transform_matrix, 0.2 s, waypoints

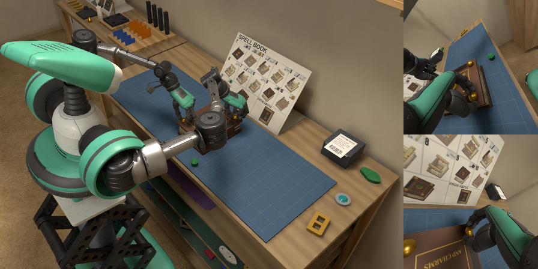R 633 -71 94, -1 -1 -100, 78 -63 0, 23, tips 16 29 124, 23 66 124, 7 67 126, -10 43 56, -22 41 51. L 455 49 93, 1 2 -100, -27 96 1, 22, tips 15 -29 124, 24 -66 125, 6 -66 125, -10 -42 56, -22 -42 51. Base. Camera -193 -859 1081, 46 56 -70, 77 -63 0
right matrix: 0.628 0.778 -0.008 0.633 0.778 -0.629 -0.012 -0.071 -0.014 0.001 -1.000 0.094; gripper: 0.023; thumb: 0.016 0.029 0.124; index: 0.023 0.066 0.124; middle: 0.007 0.067 0.126; ring: -0.010 0.043 0.056; little: -0.022 0.041 0.051
left matrix: -0.962 -0.272 0.007 0.455 -0.271 0.962 0.015 0.049 -0.011 0.013 -1.000 0.093; gripper: 0.022; thumb: 0.015 -0.029 0.124; index: 0.024 -0.066 0.125; middle: 0.006 -0.066 0.125; ring: -0.010 -0.042 0.056; little: -0.022 -0.042 0.051
base: 0.000 0.000 0.000

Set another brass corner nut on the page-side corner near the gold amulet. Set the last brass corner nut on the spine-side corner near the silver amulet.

right matrix: 0.332 0.943 -0.009 0.633 0.943 -0.332 -0.011 -0.071 -0.014 -0.005 -1.000 0.094; gripper: 0.021; index: 0.023 0.065 0.124; middle: 0.006 0.064 0.125; ring: -0.010 0.042 0.056; little: -0.021 0.041 0.052
left matrix: -0.815 -0.580 0.000 0.454 -0.579 0.815 0.016 0.049 -0.009 0.013 -1.000 0.094; gripper: 0.021; thumb: 0.015 -0.030 0.124; index: 0.023 -0.066 0.125; middle: 0.006 -0.066 0.124; little: -0.021 -0.041 0.051
